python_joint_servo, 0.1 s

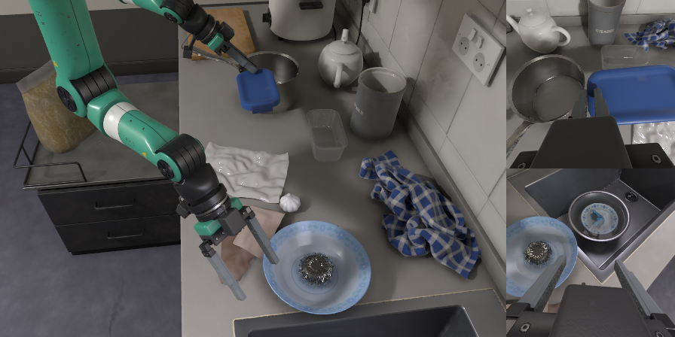R joints 35 -7 99 0 -52 0, 316 -422 139, 53 -37 -77, -57 -82 0, 80. L joints -28 -33 122 -31 -53 53, 259 174 177, 71 8 -69, 20 -98 8, 11. Torso joints 461. Base. Camera 339 -807 799, -5 70 -72, 100 8 0
right.servo_j([0.613, -0.129, 1.726, 0.001, -0.901, -0.002])
right.gripper.move(0.080)
left.servo_j([-0.493, -0.577, 2.124, -0.545, -0.919, 0.920])
left.gripper.move(0.011)
torso.move(0.461)
base.move(0.000, 0.000, 0.000)

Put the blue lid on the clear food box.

right.servo_j([0.613, -0.128, 1.726, 0.001, -0.901, -0.002])
left.servo_j([-0.473, -0.541, 2.112, -0.523, -0.930, 0.884])
left.gripper.move(0.000)
